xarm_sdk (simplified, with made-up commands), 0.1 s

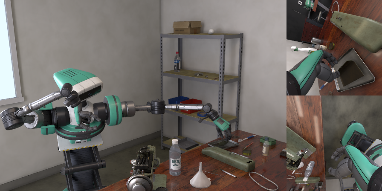R 521 20 309, 18 89 -43, -23 -39 -89, 30, tips 15 24 124, 24 69 125, 6 69 125, -10 40 66, -22 39 60. L 406 862 63, -15 37 -92, -96 -26 5, 24, tips 15 -27 124, 24 -66 125, 6 -66 125, -10 -40 66, -22 -39 59. Camera 1961 -246 794, -92 33 -23, 34 94 -2
right.set_servo_cartesian([520.8, 20.5, 309.1, -115.7, 8.0, -15.1])
right.set_gripper_position(268)
right.move_thumb(14.8, 23.8, 124.4)
right.move_index(23.8, 68.9, 125.1)
right.move_middle(6.1, 69.2, 125.1)
right.move_ring(-9.7, 40.3, 66.0)
right.move_little(-21.6, 39.5, 59.6)
left.set_servo_cartesian([406.5, 861.8, 62.6, 176.7, 23.2, -76.2])
left.set_gripper_position(211)
left.move_thumb(14.9, -27.3, 124.4)
left.move_index(24.1, -66.2, 125.5)
left.move_middle(6.0, -66.0, 124.8)
left.move_ring(-9.9, -40.2, 65.6)
left.move_little(-21.6, -39.2, 59.3)

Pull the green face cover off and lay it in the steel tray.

right.set_servo_cartesian([520.8, 20.3, 309.1, -115.7, 8.0, -15.1])
right.move_thumb(14.9, 23.9, 124.9)
right.move_index(23.7, 68.1, 125.1)
right.move_middle(5.5, 68.5, 125.2)
right.move_ring(-9.8, 40.3, 66.1)
right.move_little(-21.5, 39.5, 59.7)
left.set_servo_cartesian([409.3, 854.2, 101.1, 176.6, 23.3, -76.2])
left.set_gripper_position(210)
left.move_thumb(14.9, -27.4, 124.7)
left.move_middle(6.0, -66.1, 124.8)
left.move_ring(-9.9, -40.5, 65.5)
left.move_little(-21.3, -38.7, 58.7)
